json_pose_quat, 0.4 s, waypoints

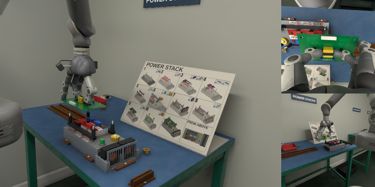R 487 63 143, 1 0 -100, 25 97 1, 27, tips 0 -26 157, 30 98 175, 0 24 160, -30 98 175. Base. Camera -133 -564 391, 84 49 -24, 52 -85 6
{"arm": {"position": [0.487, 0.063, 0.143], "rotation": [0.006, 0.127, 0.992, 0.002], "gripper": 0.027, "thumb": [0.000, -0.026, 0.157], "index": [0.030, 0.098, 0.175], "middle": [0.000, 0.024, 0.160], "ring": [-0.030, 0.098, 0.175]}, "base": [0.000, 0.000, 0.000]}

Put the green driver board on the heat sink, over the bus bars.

{"arm": {"position": [0.446, -0.015, 0.139], "rotation": [-0.001, 0.123, 0.992, 0.003], "gripper": 0.013, "thumb": [0.000, -0.015, 0.153], "index": [0.030, 0.096, 0.176], "middle": [0.000, 0.007, 0.151], "ring": [-0.030, 0.096, 0.176]}}
